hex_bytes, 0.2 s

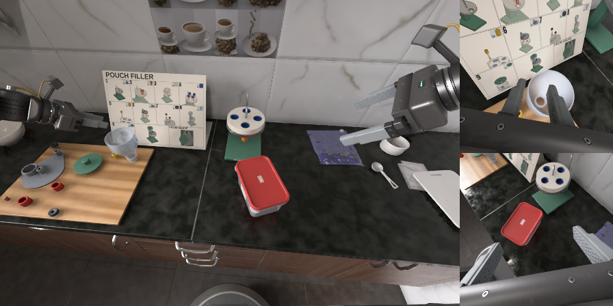R 255 243 303, -50 77 40, 54 -9 84, 110. L -441 414 508, 53 67 51, 69 0 -72, 34. Base. Camera 610, 0 75 66, 100 0 0

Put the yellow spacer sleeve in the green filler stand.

8008008008008008000006256F58327E67F481BB09800800800
